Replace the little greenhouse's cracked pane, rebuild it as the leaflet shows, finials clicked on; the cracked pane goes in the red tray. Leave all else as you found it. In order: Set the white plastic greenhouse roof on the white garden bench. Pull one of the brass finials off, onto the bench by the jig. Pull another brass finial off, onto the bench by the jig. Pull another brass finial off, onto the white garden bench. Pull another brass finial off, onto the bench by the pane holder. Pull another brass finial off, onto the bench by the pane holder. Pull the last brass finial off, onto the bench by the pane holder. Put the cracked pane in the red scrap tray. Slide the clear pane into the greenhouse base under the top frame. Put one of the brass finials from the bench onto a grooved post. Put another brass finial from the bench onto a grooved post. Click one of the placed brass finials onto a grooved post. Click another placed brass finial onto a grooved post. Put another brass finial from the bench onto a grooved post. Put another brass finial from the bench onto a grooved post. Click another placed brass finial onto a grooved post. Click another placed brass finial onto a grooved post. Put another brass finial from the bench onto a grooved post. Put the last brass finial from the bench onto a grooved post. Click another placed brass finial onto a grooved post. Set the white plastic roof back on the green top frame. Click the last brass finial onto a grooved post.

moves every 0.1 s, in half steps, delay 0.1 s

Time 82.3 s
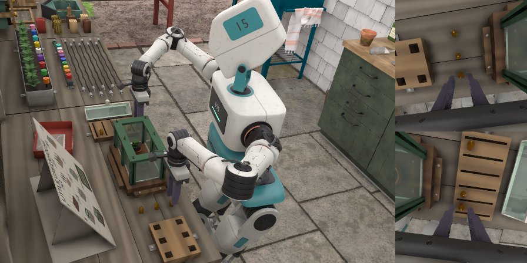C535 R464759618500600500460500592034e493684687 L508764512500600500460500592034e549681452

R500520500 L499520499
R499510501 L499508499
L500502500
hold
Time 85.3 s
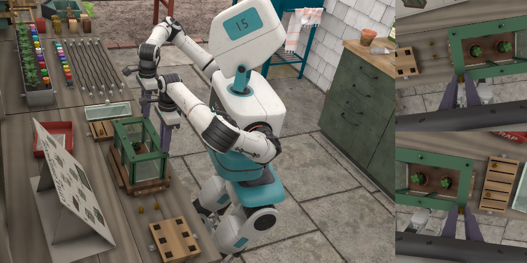C535 R474728591500600500460500591017e488665665 L496728539500600500460500592017e535659474

R500510500 L500512500
R500506500 L500506500
L500502500
hold
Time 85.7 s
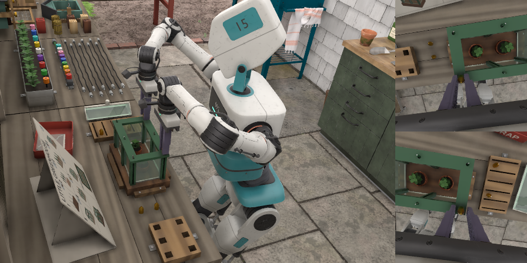C535 R473730591500600500460500591030e488666665 L496730539500600500460500592027e534660474

hold
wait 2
R500484500 L500484500
R501468499 L501468499
R501464499 L503466500e513482504
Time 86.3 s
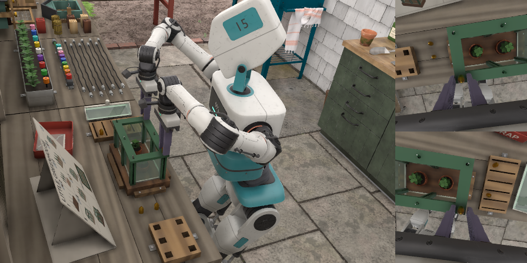C535 R473729591500600499460501591030e488666665 L496728539500600500460500592030e535660474

R500470500 L500472500
R500484500 L500484500
L500494500
R500500500
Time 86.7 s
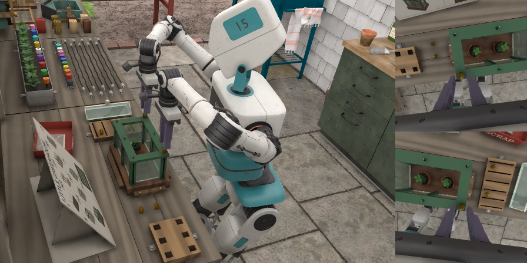C535 R474722591500600499460501591030e489664665 L497723539500600500460500592030e536657475

R500500500501502501470 L500500500500500500470
hold
R500500500500500500500
hold
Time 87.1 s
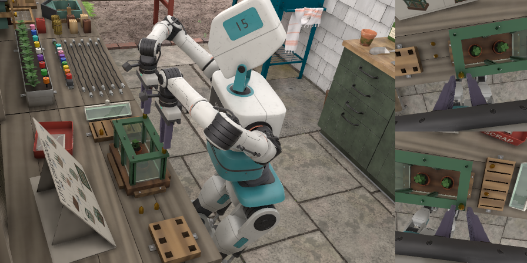C535 R474722591499600500460500592030e489664664 L497722538500600500460500592019e536657475

hold
hold
R500502500 L500502500
R500514500e501498501 L500512500
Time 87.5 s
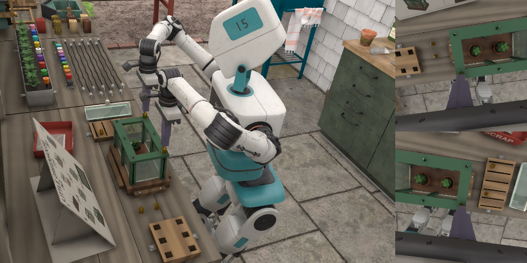C535 R474722591500600500460500592000e489664665 L497722538500600500460500592000e536657475

R500524500 L500524500
R500524500 L500526500
R499532501 L500530500500500500500
R499532501 L500532500
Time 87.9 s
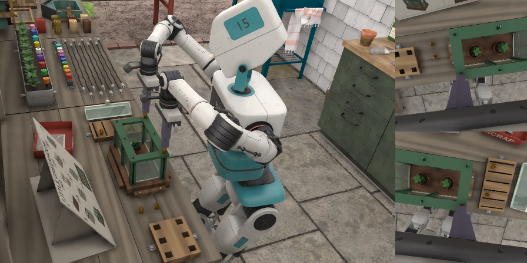C535 R474724591498600499460500592000e489664665 L497724538499600500460499592000e536657474

hold
hold
R499510501 L500512500
R496490501503500494534 L499492499500500494534
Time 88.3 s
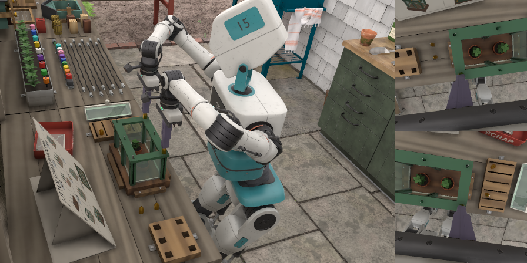C535 R474724591498600499460500592000e489664665 L497724538498600500460499591000e536658474

R485476504 L494476486
R469468509 L490468470
R445482513e499498496 L481482448
R421500518 L469500428e521516467
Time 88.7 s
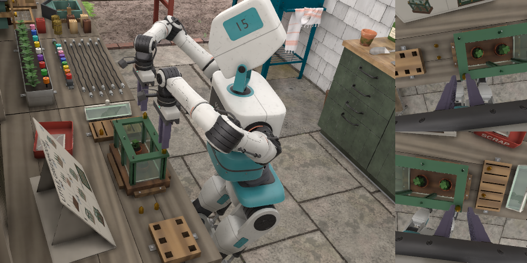C535 R469719592500600500460500592034e489664664 L495720534500600500460500592033e537658473

R407506521 L462510416e522522463
R404508524 L463512411e519526463
R404514524500500503500 L465524413e516530466
R406522523 L466540420499500501500
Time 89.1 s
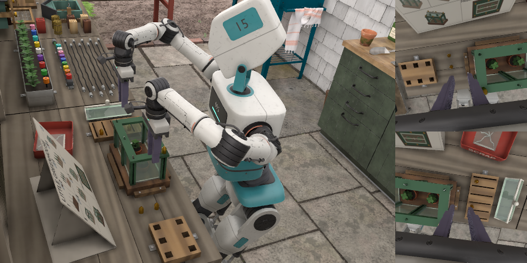C535 R448721597501600500460501592034e486666661 L487722515500600501460499591034e542663465

R413538521 L472562434
R425558519 L480578452
R446578515 L487590473
R468590508 L494594489e496532487
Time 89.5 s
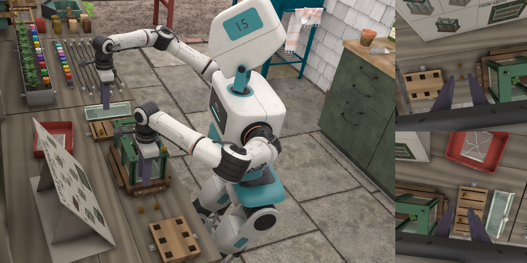C535 R431731601501600500460500592034e481672656 L482737502500600500460500592034e544672459

R484592502 L499592496e494528492
R494586500 L500584500e491528494
R499568501 L499564501
R501546501 L499542501
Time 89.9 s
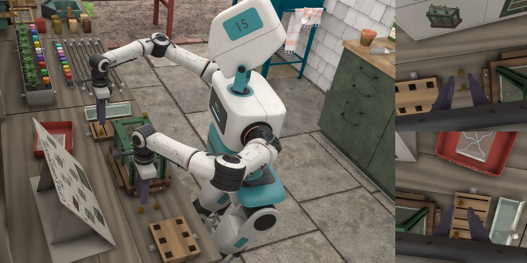C535 R427750602500600500460500592034e479681657 L482756501500600500460500592034e542679457

R501522499 L501520501
R501506499
L500500500
hold
R500502500 L500504500
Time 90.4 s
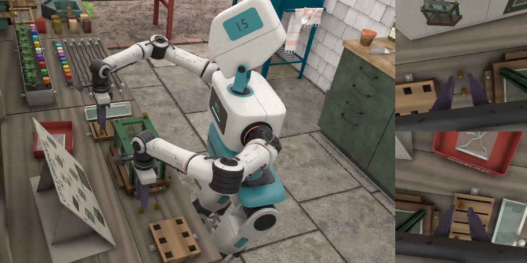C535 R428754602500600500460500592034e478684658 L482760501500600500460500592034e541681457

R499520499 L500522500
R499538499 L501538499
R499540499e496510496 L500540497
R499532501500500500466 L499532499500500500466
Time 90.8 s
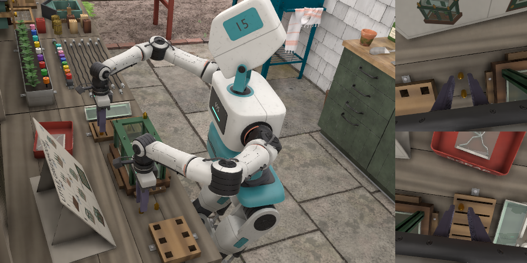C535 R427759602500600500460500592034e478686658 L482764501500600500460500592034e541683456

R499518499 L499520499
R500510500 L500510500
R500504500
hold
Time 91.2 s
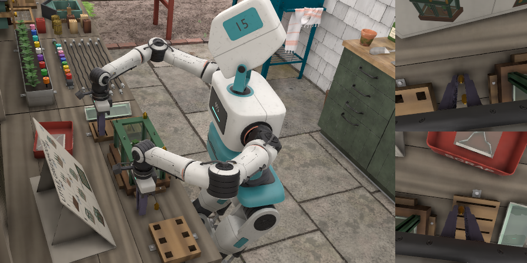C535 R427763602500600500460500592017e477687657 L482769501500600500460500592017e540685456

hold
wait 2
R500482500 L500478500
R500458500 L500452500
R500430500 L501424501e511468503
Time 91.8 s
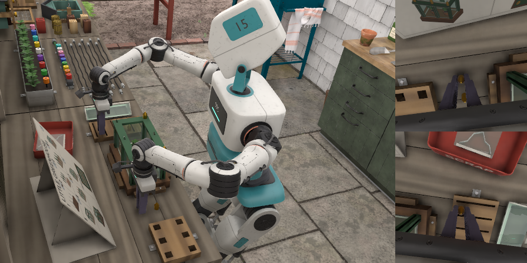C535 R427761602500600500460500592017e477686657 L482766501500600500460500592017e540684456

R501414499 L500408500e516458504
R501404499 L500400500
R503404497 L500398503
R513406487 L496398510
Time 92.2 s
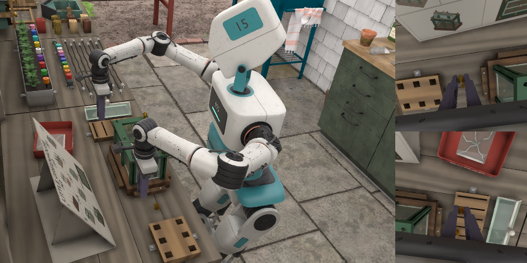C535 R427741601500600500460500592017e479679656 L482745501500600500460500592017e543676457

R522412474 L490402521
R536428457 L484416543e477456541
R549446444e509464470 L474432564e464456554
R556466437e508468472 L467454580e453466560
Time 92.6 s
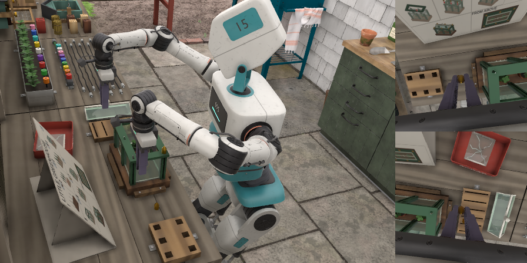C535 R434724594500600500460500592017e481671652 L479725508500600500460500592017e541668463

R557482436 L464476585e450478563
R549498444 L468496573e460488553
R536508460 L477508553
R521520476 L488520530
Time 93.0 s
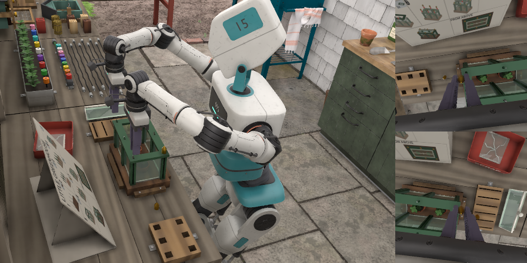C535 R445720582499600500460499592017e483666646 L472721524500600499460501592017e530662476

R507528490 L495530511
R501520499 L499522501
hold
hold
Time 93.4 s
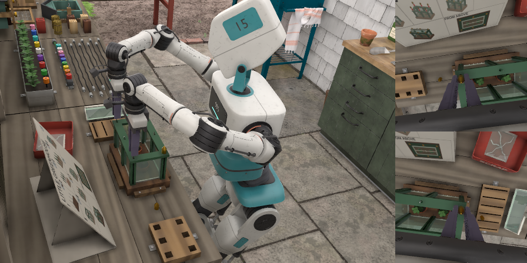C535 R447725580500600500460500592017e482667646 L470725527500600500460500592017e527664478

R500500500
R500502500 L499502499
R500508500 L497508500
R499516501 L497516500
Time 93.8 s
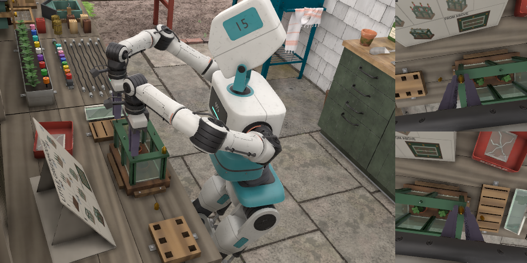C535 R447725580500600500460500592017e482667646 L470726527500600500460500592017e527664478

R499520501 L497518500
R500518500500500500513 L499516499500502500513
R500510500 L501512499
R500506500 L500508500
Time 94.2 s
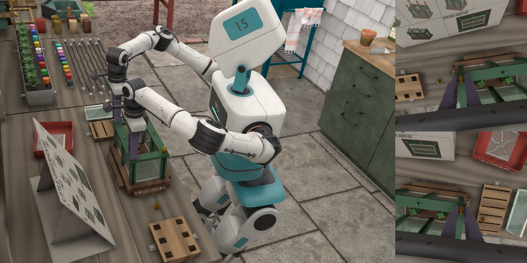C535 R447729580500600500460500592017e481669647 L470729527500600500460500592017e527665478

hold
hold
L500500500
hold
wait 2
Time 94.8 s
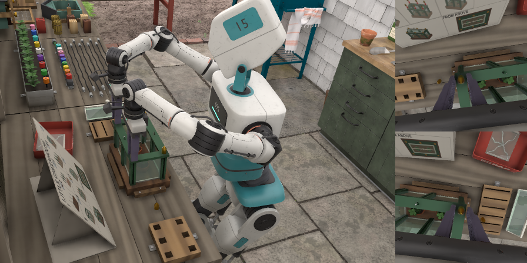C535 R447729580500600500460500592030e481669647 L470730527500600500461500592030e526666477

R500484500 L500482500
R500470500 L501466501
R501466499 L503464500
R500472500 L500472500
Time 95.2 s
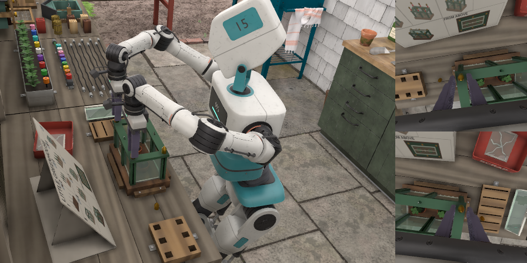C535 R447725580500600500460500592030e481668646 L470725527500600500461500592030e527665478

R500484500 L500484500
hold
hold
R500500500500500500470 L500500500500500500470
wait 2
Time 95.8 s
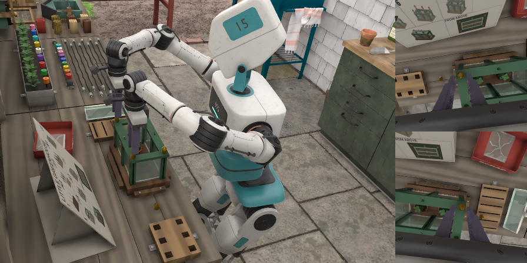C535 R447722580500600500460500592030e482667646 L470722527500600500461500592030e527663479

hold
hold
hold
hold
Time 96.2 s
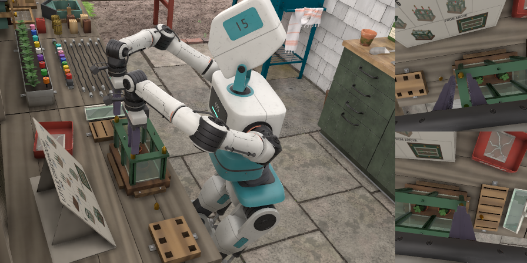C535 R447722580500600500460500592000e482667646 L470722527500600500461500592030e527663479

hold
hold
hold
R500502500 L500502500
R500512500 L500512500
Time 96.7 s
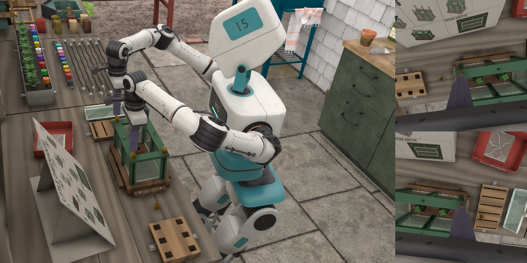C535 R447722580500600500460500592000e482667646 L470722527500600500461500592000e527663479

R500524500 L500524500e501504496
R499528501 L500528500e501504496
R499532501 L500530500
R497534500 L500532500
